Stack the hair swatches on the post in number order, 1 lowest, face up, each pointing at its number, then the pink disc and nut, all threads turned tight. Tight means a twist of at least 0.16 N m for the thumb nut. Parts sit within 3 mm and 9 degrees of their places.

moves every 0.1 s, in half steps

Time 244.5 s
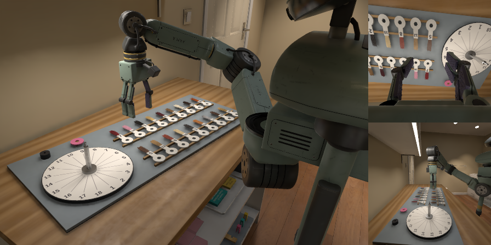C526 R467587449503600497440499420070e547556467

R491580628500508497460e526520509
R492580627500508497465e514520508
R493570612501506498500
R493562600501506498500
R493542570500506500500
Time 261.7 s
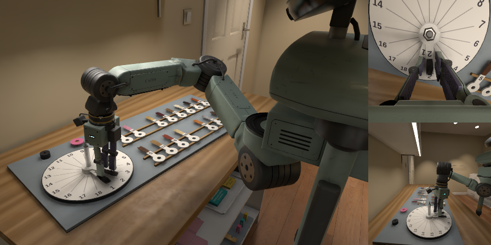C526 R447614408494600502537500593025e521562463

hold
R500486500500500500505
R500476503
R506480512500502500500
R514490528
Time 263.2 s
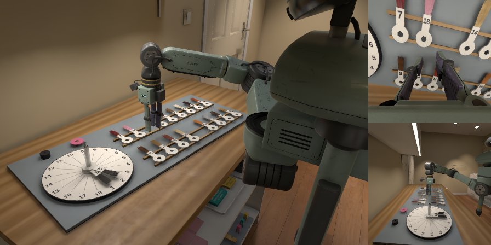C526 R476610469499600499551501586030e563566470

R556500622501508496500
R556502625501510496500
R556502622498510496500e519496494
R556500625500508497500e512480491
R556498625500508497500
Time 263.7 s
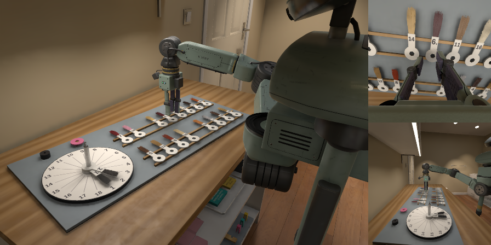C526 R492610503502600497558501582030e571566468

R555498624501508496500
R555502626501508496500
R555500624500508497500
R548500609500508497500
R541500596502508497500
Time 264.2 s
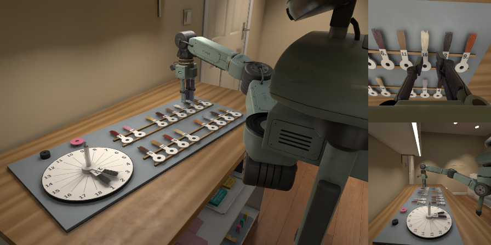C526 R506610535504600494564502577030e562567470

R527500568502506497500
R516500542
R504500518
hold
hold
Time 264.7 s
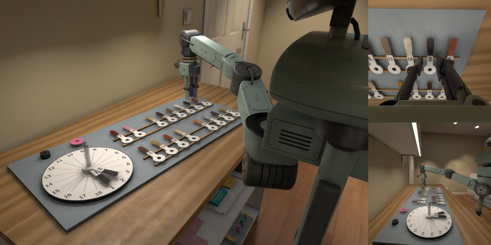C526 R510610543505600495566501576030e553568471

hold
hold
R498508503
R495520506
R496530505
R500532500
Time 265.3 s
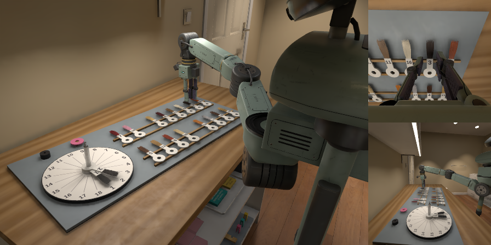C526 R509613544506600495565500576030e553570471

R503528500
R501520498
R500512500
R500506500500502500487
hold
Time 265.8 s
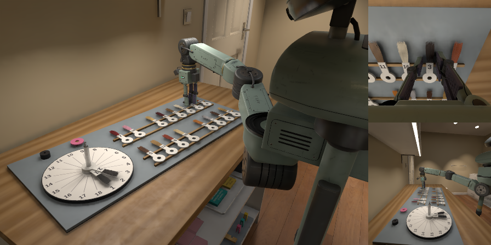C526 R509618543506600495566500575030e555572472

hold
hold
hold
hold
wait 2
R498484496500496500500
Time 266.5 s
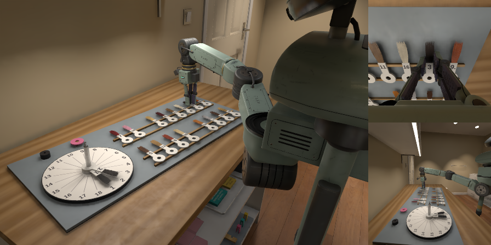C526 R509618543505600495566500575018e555572472

R496462489500488500500
R486428469500466500500
R474404445500442500500
R459398414500418500500
R450410390500404500500
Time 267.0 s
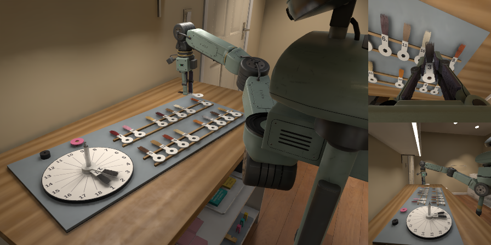C526 R504599532507600499530499595018e559562469

R444442378497400500500
R439470372496396499500
R440492373497396498500
R440500373498398499500
R440502370497396500500
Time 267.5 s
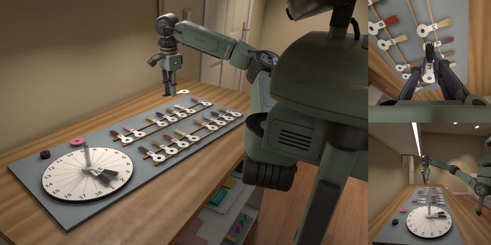C526 R490591502507600505449499586018e566557466

R438500369496396499500
R439500372496396499500e474492501
R437502370497396500500e466488499
R437500370497396500500e452500504
R437500370497396500500
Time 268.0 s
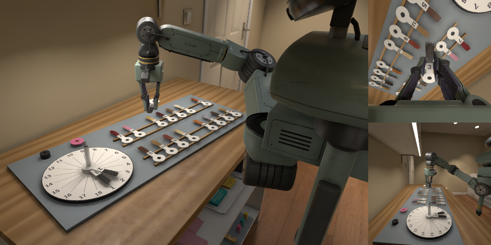C526 R472590464500600508400500497018e558557467

R439502372498396499500
R438502369498396499500
R440502373497400500500
R440500373497398500500e404508488
R447500388498402499500e421486478
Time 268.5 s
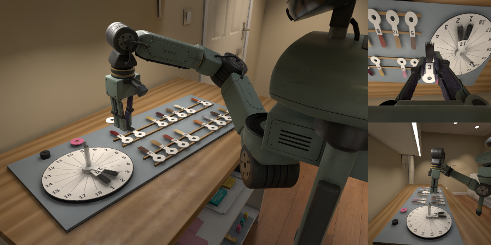C526 R456591429494600505445501416018e535560466

R453500402498408499500e427490478
R467500430497432500500
R480502460497458500500
R492500481499478502500
R498500493
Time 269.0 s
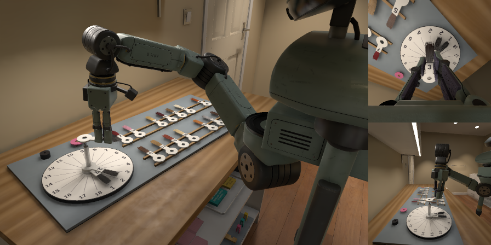C526 R448591413493600501497500400018e521560462

hold
hold
hold
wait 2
R500508500500500500494
R500518500
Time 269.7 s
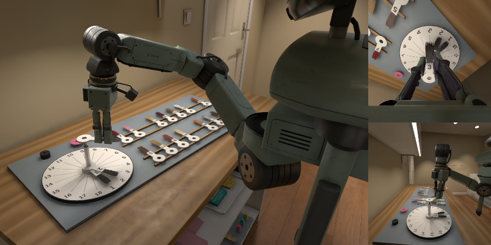C526 R448591412492600500498500400018e521560463

R500522500500500500494
R500522500
R500518500
R500516500
R500516500
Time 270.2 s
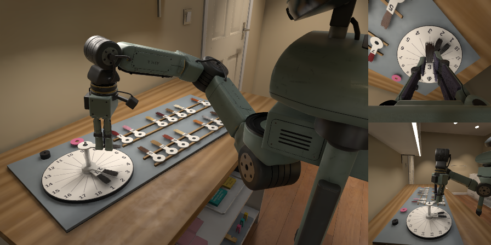C526 R448596412492600500498500400017e522563464

R500522500
R497534500
R499540502
R499548502
R497554500
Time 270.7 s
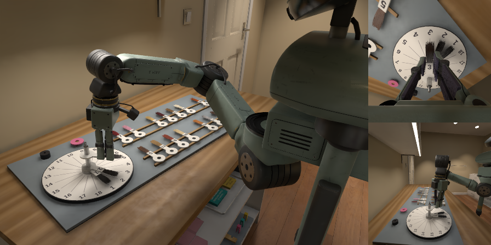C526 R448606412492600501498500400017e522568466

R498542499
R499524502
R499512502
R498506499
R498502499
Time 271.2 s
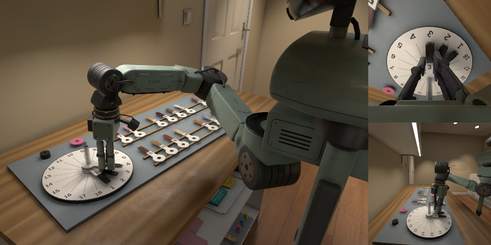C526 R448612412492600500498500400017e522571467

hold
hold
R499500502500500500510
R499500502500500500508
hold
hold
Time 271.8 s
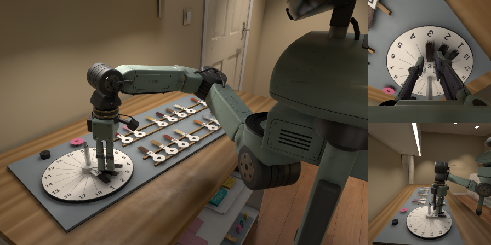C526 R448613413493600500498500400025e522571467

hold
hold
R502486501500504500505
R507472508500512500500
R524474525500534500500
R541486546500558500500
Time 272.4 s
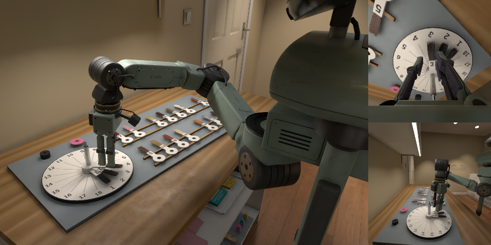C526 R450608415493600501486500401030e525568467

R560496570500580500500
R577500588500596500500
R585500596500600500500e622478507
R587500600500602500500e627478498
R588502599498602499500e617480488
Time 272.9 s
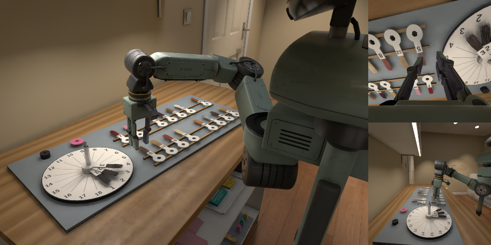C526 R470608438495600506416499446030e555563469

R590502600500602497500
R587502600501600498500
R589502602501602498500
R589502602500602500500
R587502600500602500500
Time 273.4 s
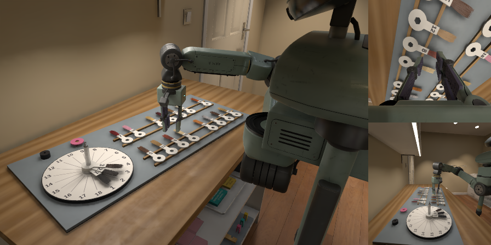C526 R495609466502600506408500538030e583560462

R588502599501600498500
R588502599501600498500
R589502602501602498500
R589502602501602498500
R587500600501602498500e522504487
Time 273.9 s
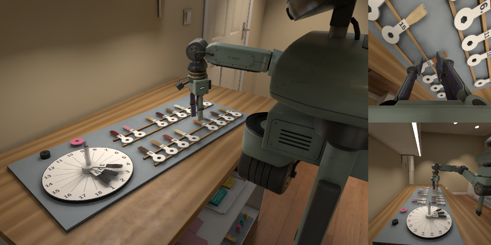C526 R519609493507600501478501598030e596557454

R586502599501600498500e517518498
R579504592501598498500e509514502
R565502576503590500500
R545500554503568500500
R526500532501540498500
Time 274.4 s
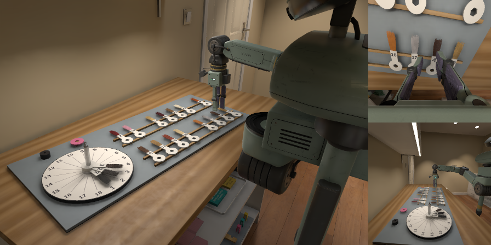C526 R538610515505600495559501581030e599559454

R511502516502520497500
R501500506
hold
hold
hold
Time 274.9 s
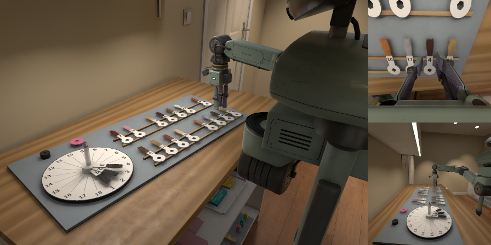C526 R540610517506600495566500575030e598559454

R499510502500500500500
R498520503500502500500
R499530502
R500532500
R503528500
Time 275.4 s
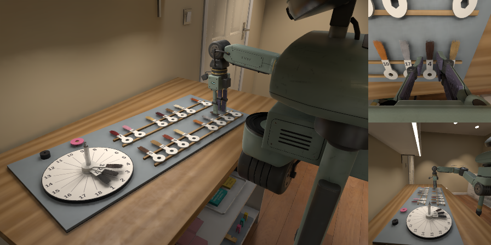C526 R539615517506600495566500575030e598561455

R503520500
R501512498
R500504500500500500487
R500502500
hold
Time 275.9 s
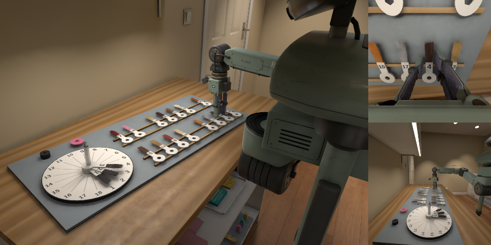C526 R540618517506600496566500575024e599562455

hold
R498500499499500502497
hold
hold
R498484499500496500496
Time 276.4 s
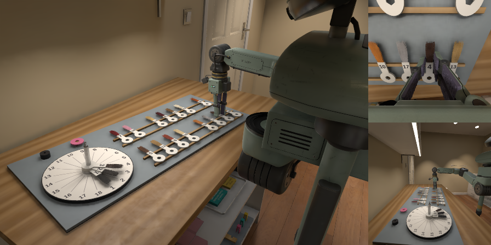C526 R540618517505600495566500575018e599563455

R493462492500488500509
R478430476500464500490
R460404457500436500500
R438402436500412500509e480476500
R423412420498396499500e477488508
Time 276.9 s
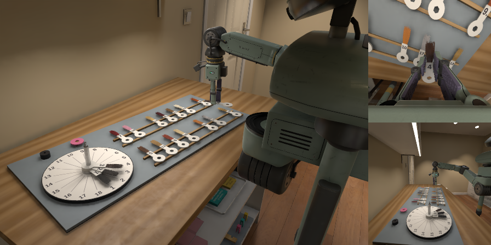C526 R531599508506600499527500596018e597556454

R416444409498390499500e473492512
R410470403498386499500
R410492403498390499500
R409500404497390500500
R409502404496388499500
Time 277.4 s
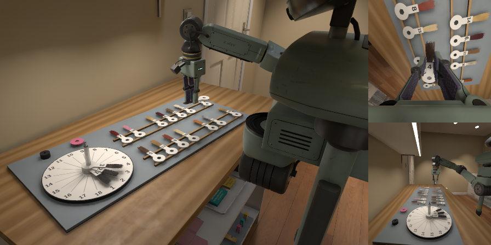C526 R508591482505600506431500572018e588557459

R408500403497386500500e440510530
R408500403497386500500e432504527
R407502400497386500500e418510529
R409502404497390500500e420492517
R408502403499388502500e413490512
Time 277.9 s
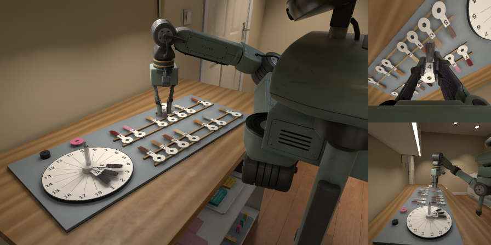C526 R483591456499600507403501475018e568557466

R410500403499390502500
R410500403499388502500
R409502404500390500500
R411500406500390500500
R419500412499392502500
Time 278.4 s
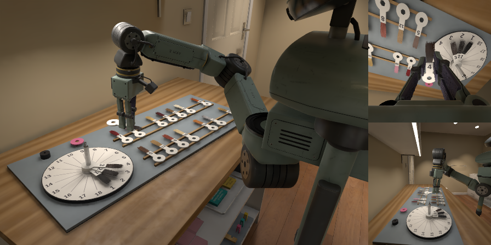C526 R459591430494600503474501404018e537561468

R432500427499400502500e408516483
R451500448499424502500e447490480
R470500467499452502500e475480484
R488500486499478502500
hold
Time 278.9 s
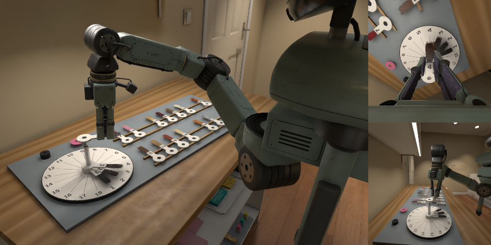C526 R447591417493600498533500406018e523561463

hold
hold
hold
R502510501500500500504
R502518501
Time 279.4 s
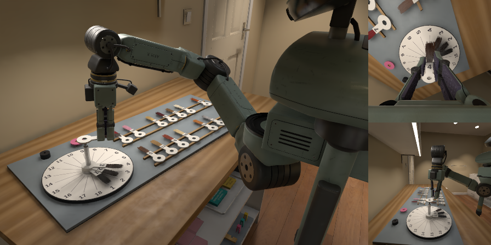C526 R447592417493600498533500406018e523562464

R500522500
R500522500
R500520500
R500516500
R500516500
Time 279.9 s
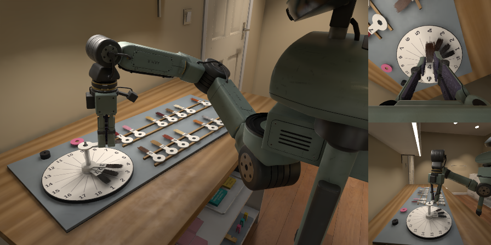C526 R447597417493600498533500406017e524564465

R500522500
R500532500
R500538500
R500546500
R500548500
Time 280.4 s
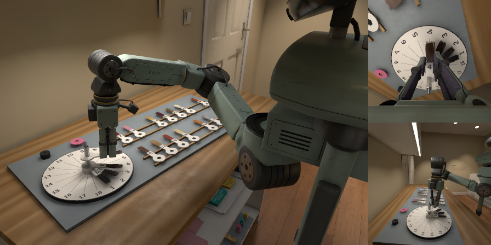C526 R447606417493600498533500406017e524569467

R500536500
R500520500
R500510500
hold
R500502500
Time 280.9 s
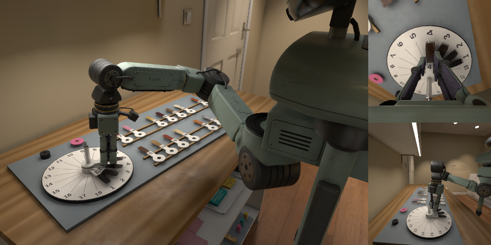C526 R447612417493600498533500406017e524572467

hold
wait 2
R500500500500500500510
R500500500500500500508
hold
hold
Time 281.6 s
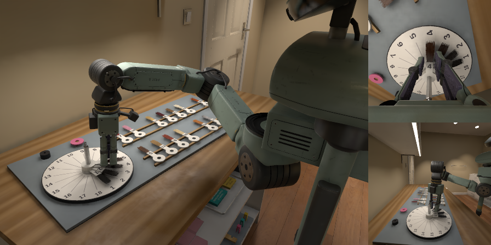C526 R447612417493600498533500406025e524572467

hold
hold
R503484502501504498505
R508472506501510498500
R527474518501530496500
R548486533502554494500
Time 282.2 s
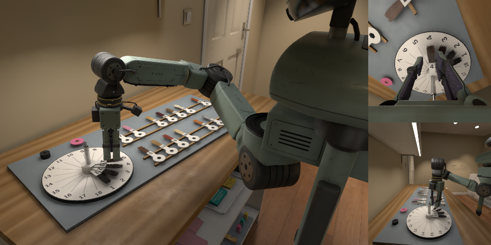C526 R451607420495600499517500402030e527569467

R574496551500574490500e577472510
R593500562500586487500e602474511
R592508561497588488500e602482507
R582514554496584489500e596488502
R560512537494562491500
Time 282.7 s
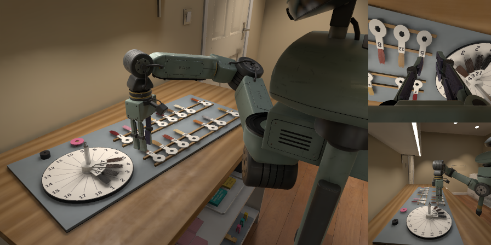C526 R472608434503600498450500413030e551564470

R539510524496542495500
R516506512498520496500
R505502504500506497500
hold
hold
hold
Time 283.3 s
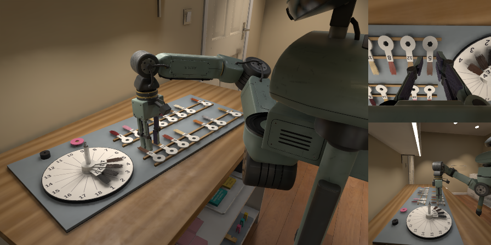C526 R477610437506600495434500425030e557563469

R487510510
R476520519500502500500
R480530517
R490532510
R498526503
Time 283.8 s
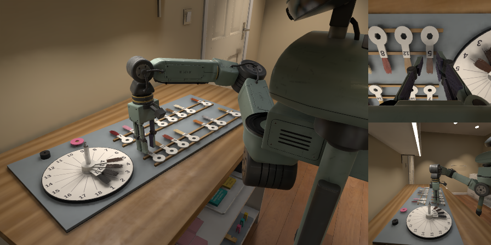C526 R473615440506600495434500425030e555566470

R497520500
R500512500
R500506500500500500487
hold
hold
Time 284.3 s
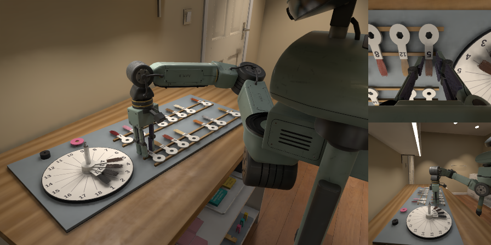C526 R473618440506600495434500425024e554568471

hold
hold
R502502501502500501497
hold
R502502501500500500496
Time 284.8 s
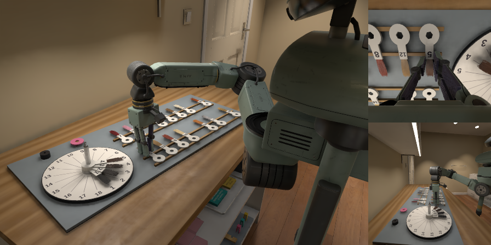C526 R473618440505600495434500425018e555568471

R502502501501500498509
R502498501501500498490
R500484500500504500509
R495464496500512500500
R481430488500538500500
